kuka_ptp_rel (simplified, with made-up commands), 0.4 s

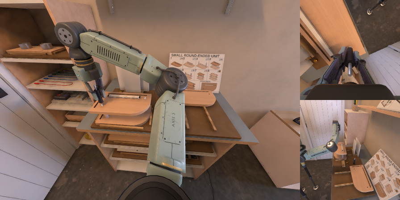R joints 12 109 -66 92 111 -112 -153, 604 290 197, 0 0 -100, -88 47 0, 20. Torso joints 600. Base. Head 5 40. Camera 241 8 489, 76 7 -64, 9 -100 0

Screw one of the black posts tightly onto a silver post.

PTP_REL {A1 -0.23, A2 0.01, A3 -0.12, A4 -0.10, A5 -0.01, A6 -0.14, A7 -0.21}
GRIP(0.0)
